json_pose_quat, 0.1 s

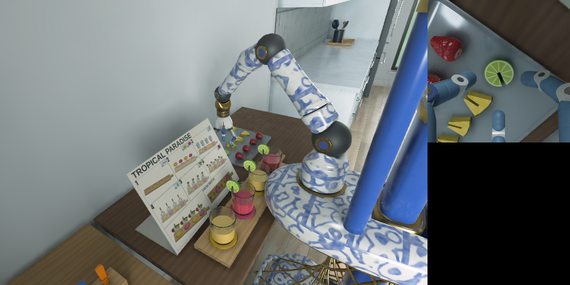R 531 -140 72, 0 -1 -100, 100 4 0, 61, tips 0 -39 147, 34 19 147, -33 19 146. Base. Camera 2 724 691, 48 -71 -52, -84 -54 -4
{"arm": {"position": [0.531, -0.140, 0.072], "rotation": [0.003, 0.692, 0.722, -0.002], "gripper": 0.061, "thumb": [0.000, -0.039, 0.147], "index": [0.034, 0.019, 0.147], "middle": [-0.033, 0.019, 0.146]}, "base": [0.000, 0.000, 0.000]}

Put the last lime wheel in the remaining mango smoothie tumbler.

{"arm": {"position": [0.531, -0.140, 0.047], "rotation": [0.001, 0.686, 0.728, 0.002]}}
